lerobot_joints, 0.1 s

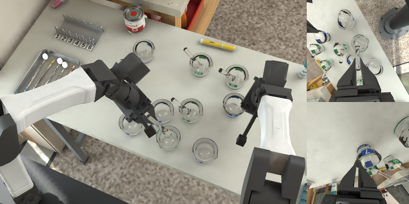R joints 9 39 77 36 81 21, 554 -178 54, 42 22 -88, 10 95 29, 6. L joints 29 13 98 51 82 92, 383 46 143, 21 -27 -94, -85 43 -31, 12. Camera 53 -174 1041, 38 24 -89, 40 -91 -7
{"right_j1.pos": 9.3, "right_j2.pos": 39.5, "right_j3.pos": 77.4, "right_j4.pos": 35.8, "right_j5.pos": 81.4, "right_j6.pos": 20.7, "right_grip.pos": 8, "left_j1.pos": 28.9, "left_j2.pos": 13.0, "left_j3.pos": 97.6, "left_j4.pos": 50.9, "left_j5.pos": 82.4, "left_j6.pos": 91.7, "left_grip.pos": 16}

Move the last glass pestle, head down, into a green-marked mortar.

{"right_j1.pos": 9.3, "right_j2.pos": 39.5, "right_j3.pos": 77.4, "right_j4.pos": 35.8, "right_j5.pos": 81.4, "right_j6.pos": 20.7, "right_grip.pos": 6, "left_j1.pos": 28.9, "left_j2.pos": 13.0, "left_j3.pos": 98.0, "left_j4.pos": 50.3, "left_j5.pos": 82.3, "left_j6.pos": 91.8, "left_grip.pos": 11}
